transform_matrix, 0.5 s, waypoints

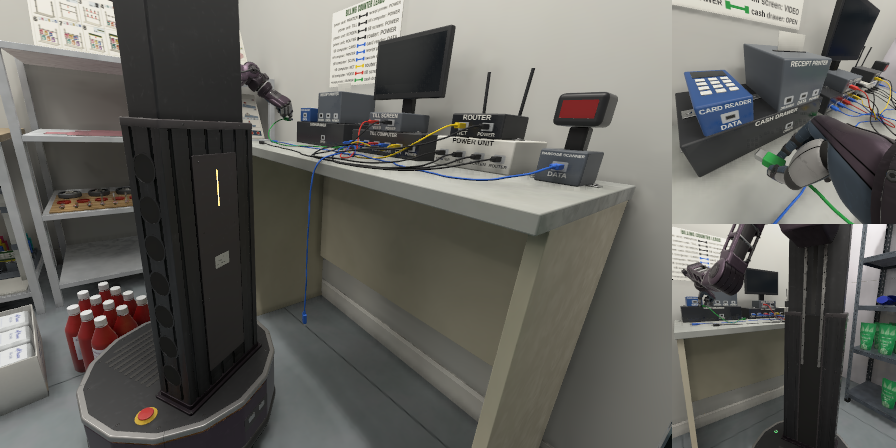R 14 -578 951, 3 -53 -85, -100 -5 0, 4, tips 16 28 105, 13 50 106, 6 38 53, -9 36 47, -18 35 42. Base. Camera -684 530 939, 36 -88 -31, -92 -40 6
matrix: 0.037 -0.999 0.026 0.014 -0.847 -0.045 -0.530 -0.578 0.530 -0.002 -0.848 0.951; gripper: 0.004; thumb: 0.016 0.028 0.105; index: 0.013 0.050 0.106; middle: 0.006 0.038 0.053; ring: -0.009 0.036 0.047; little: -0.018 0.035 0.042
base: 0.000 0.000 0.000

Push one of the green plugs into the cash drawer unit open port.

matrix: -0.280 -0.942 -0.186 -0.069 -0.799 0.336 -0.499 -0.553 0.532 0.009 -0.846 0.930; gripper: 0.000; thumb: 0.015 0.043 0.100; index: 0.016 0.035 0.100; ring: -0.009 0.036 0.046
